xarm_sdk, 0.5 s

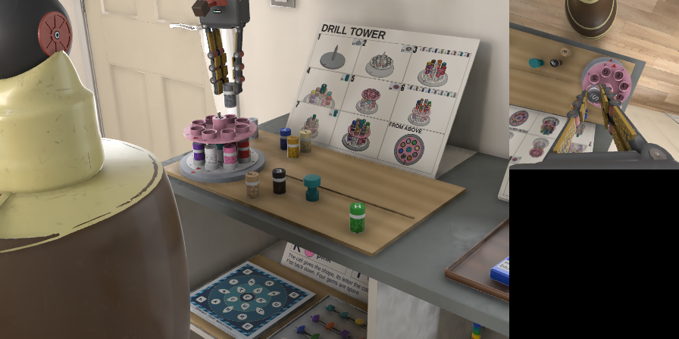R 539 186 206, 1 0 -100, -31 95 0, 25. Base. Camera -297 -745 550, 64 66 -40, 71 -71 -5
arm.set_servo_cartesian([539.4, 186.4, 205.9, -179.9, 0.4, -162.0])
arm.set_gripper_position(159)
base.move(0.0, 0.0, 0.0)

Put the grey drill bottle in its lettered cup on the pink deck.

arm.set_servo_cartesian([525.6, 183.0, 205.4, -179.9, -0.2, -162.0])
arm.set_gripper_position(107)
